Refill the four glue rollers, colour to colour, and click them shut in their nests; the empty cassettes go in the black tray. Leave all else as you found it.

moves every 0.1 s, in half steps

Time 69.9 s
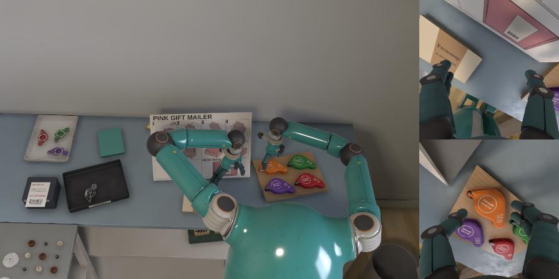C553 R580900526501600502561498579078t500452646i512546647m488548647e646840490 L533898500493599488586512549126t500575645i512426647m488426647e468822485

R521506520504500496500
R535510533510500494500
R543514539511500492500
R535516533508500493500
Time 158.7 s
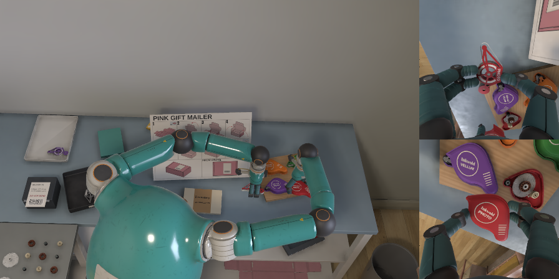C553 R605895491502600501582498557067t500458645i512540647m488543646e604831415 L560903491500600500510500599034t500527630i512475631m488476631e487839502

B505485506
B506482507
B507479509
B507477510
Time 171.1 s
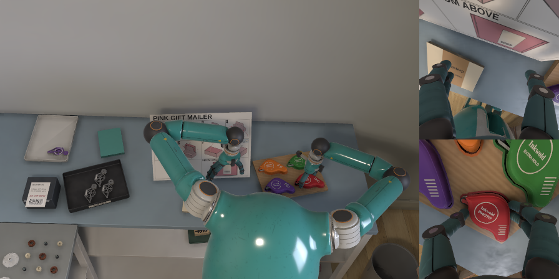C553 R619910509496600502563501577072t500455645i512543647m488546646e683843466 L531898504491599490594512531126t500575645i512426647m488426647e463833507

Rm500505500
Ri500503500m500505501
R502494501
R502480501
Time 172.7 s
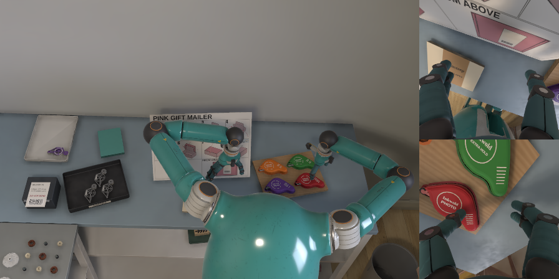C553 R632905519506600508563490577081t500449644i512547647m488547647e684840464 L531898504491599490594512531126t500575645i512426647m488426647e463832507

R504548502t500504502e499514502
R505550503t500504503
R505550503t500505503
R502504505500500500500t500506504 L502502505
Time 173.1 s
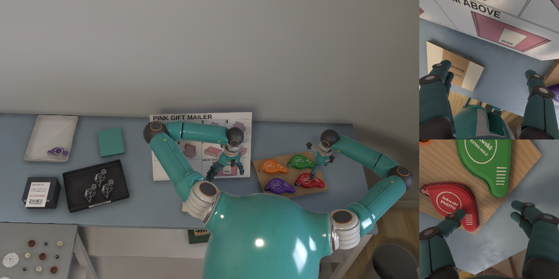C553 R633906519503600505562494578082t500448644i512547647m488547647e684839464 L531898504491599490594512531126t500575645i512426647m488426647e463833507

R500502504500500500500t500508504
Rt500505502
R499504497t500502500
hold
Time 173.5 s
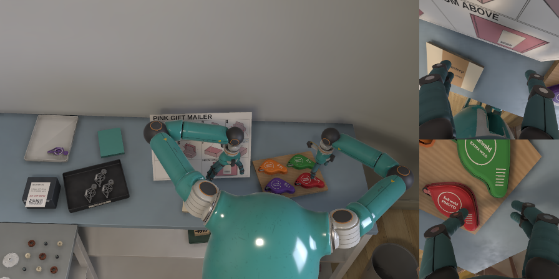C553 R633905520501600503562496579077t500453647i512547647m488547647e684839464 L531898505491599490594512531126t500575645i512426647m488426647e463833507

Rt500501499
R502506501t500500499
R500502500
R500500500t500501499
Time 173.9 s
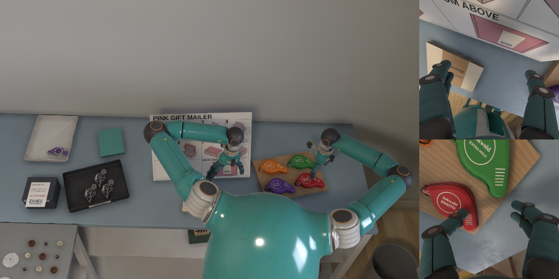C553 R633905520502600505562495578078t500452646i512547647m488547647e684839464 L531898505491599490594512531126t500575645i512426647m488426647e463833507

R500494500 L503500499
R500486500 L504500496
R500478500t500499500 L511502492
R498474499 L517502488
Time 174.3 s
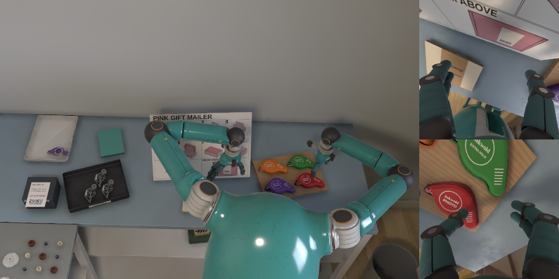C553 R633903520503600505562494578077t500453645i512547647m488547647e684838464 L532898504491599490594512531126t500575645i512426647m488426647e464833508

R491478496 L523502485
R481484493 L527504482
R458492486498502499500 L534504477
R434498476 L540504473
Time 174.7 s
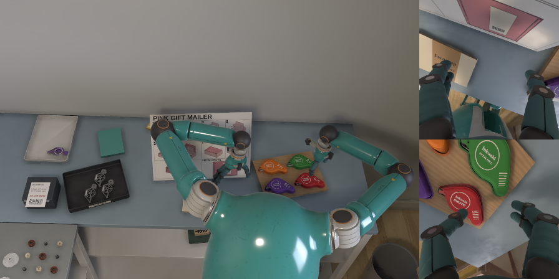C553 R628899518503600505563494578077t500453645i512547647m488547647e683836466 L538899500491599490594512531126t500575645i512426647m488426647e470835511

R412504467499502502500 L545504473
R398504462497502501500 L545504473
R395504460497502501500 L539504475
R393502459497502501500 L533504479
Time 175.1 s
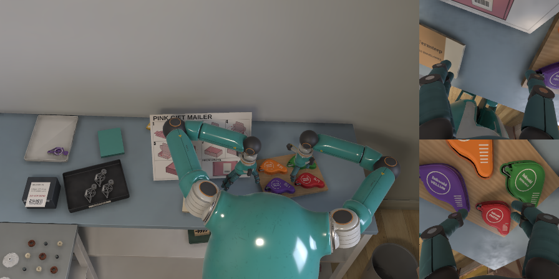C553 R607899510503600504564495577077t500453645i512547647m488547647e673839476 L548900494491599490594512531126t500575645i512426647m488426647e481838516

R403502462497502501500e435506545 L527502482
R415502468499502502500e439502536 L521502486
R439502478499502502500 L513502491
R462502486 L510502494
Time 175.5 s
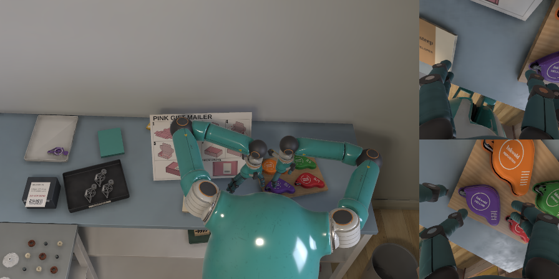C553 R588900503502600503565496576077t500453645i512547647m488547647e660840484 L553900490491599490594512531126t500575645i512426647m488426647e487839517

R481502493
hold
hold
hold
hold
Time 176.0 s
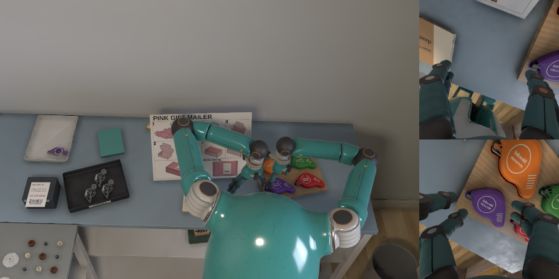C553 R586900502502600502565497576077t500453645i512547647m488547647e658841485 L553900490491599490594512531126t500575645i512426647m488426647e487839517

hold
R500510500 L504502500
R501522498 L508506502
R503536499500498500500 L514510503500498500500
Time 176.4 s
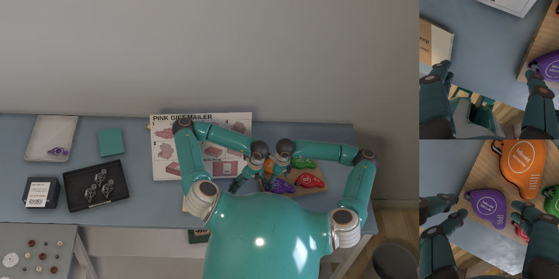C553 R586902502502600502565497576077t500453645i512547647m488547647e658842485 L554901490491599490594512531126t500575645i512426647m488426647e488840518

R503544499 L519512503
R501538498500498500500 L515512501500498500500
R500524500 L511508501
R500512500
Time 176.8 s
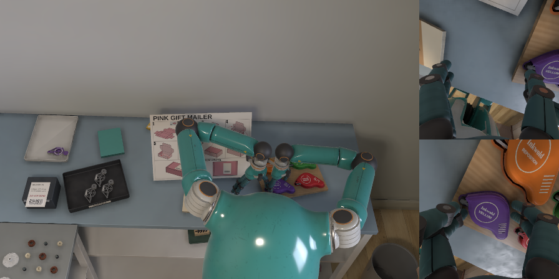C553 R586910502502600502564497577077t500453645i512547647m488547647e658846484 L558903491491599489594512532126t500575645i512426647m488426647e492842518

hold
hold
R500502500t500504500i500495500m500495500 L500504500
L500508500
Rt500504500i500495500 L500510500
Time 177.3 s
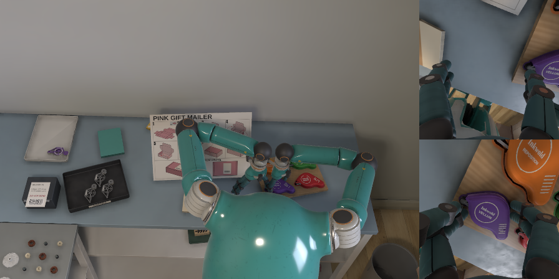C553 R586910501502600502564498577074t500454645i512544647m488545647e658847484 L558904491491599489594512532126t500575645i512426647m488426647e492842518

Rt500505501i500495500m500501500 L499508502
Rt500505501i500495500m500501500 L500508500
Rt500505500i500495500 L500508500
Rt500505500i500501500 L500506500
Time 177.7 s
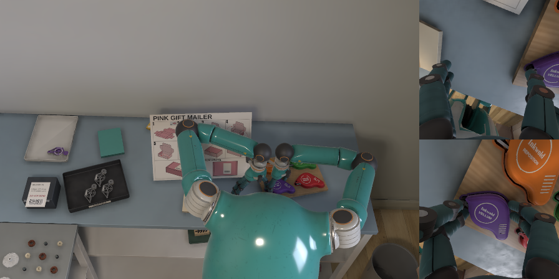C553 R586910501501600502564498577071t500455646i512541647m488546647e658847484 L558905491491599489594512532126t500575645i512426647m488426647e492843518

Rt500505500i500501500 L500506500
Ri500496500m500497500 L496512498
Rt500514498i500488498m500490499 L492518498
Rt500523496i500481497m500482498 L487526498
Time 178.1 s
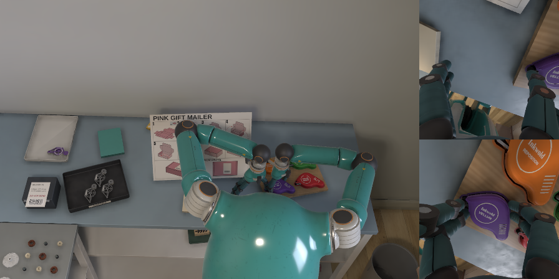C553 R586910501502600502564497577068t500457645i512540647m488544647e658846484 L557907490493599490594510532126t500578644i512426647m488426647e490844518

Rt500526495i500480497m500481498 L487532498t500497502
R501500503t500527494i500479496m500480497 L487536498t500494503
R503500504501500498500 L487540498t500492504
R504498504 L490540497t500489505e518516505
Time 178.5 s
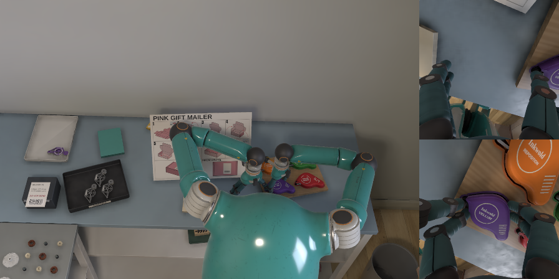C553 R586910501502600502564497577065t500459645i512539646m488543646e658846484 L555909490498600493595504532126t500584641i512426647m488426647e485846516

R505496507502500496500 L492540498t500486507
R505492507500500496500 L493538501t500483508
R504490506502500496500 L493536501t500479509
R500490504502500496500 Lt500475510
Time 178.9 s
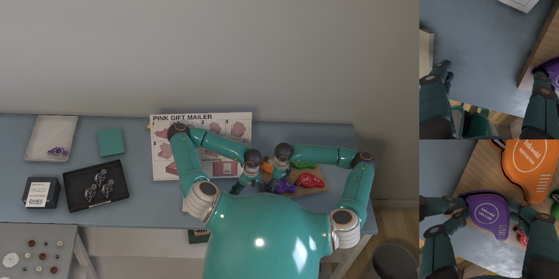C553 R587908502505600503564495577065t500459645i512539646m488543646e657846485 L555911490501600494595501532126t500588639i512426647m488426647e483846516

R500494504 Lt500473511
R501496503501500498500 Lt500470511
R501496503501500498500 Lt500468512
R501496503 Lt500466512
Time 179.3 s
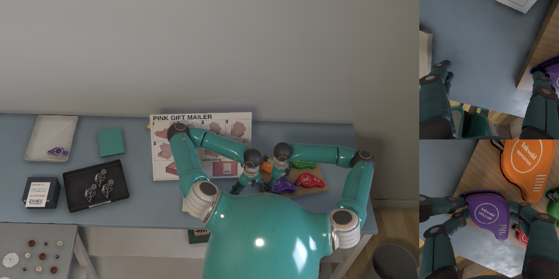C553 R587907502507600504563493577065t500459645i512539646m488543646e656845486 L555911490502600494595500532126t500586640i512426647m488426647e483846516

R501498503501500498500 Lt500464512
Lt500462512
L488534496t500460512
Lt500459511
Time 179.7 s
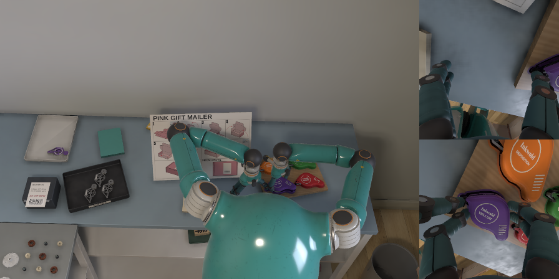C553 R587907502507600505563492577065t500459645i512539646m488543646e656844486 L556910490503600495595499532126t500584641i512426647m488426647e483846516

Lt500457511
Lt500457511
Lt500457510
R501500503 Lt500457510
hold
R500500504
hold
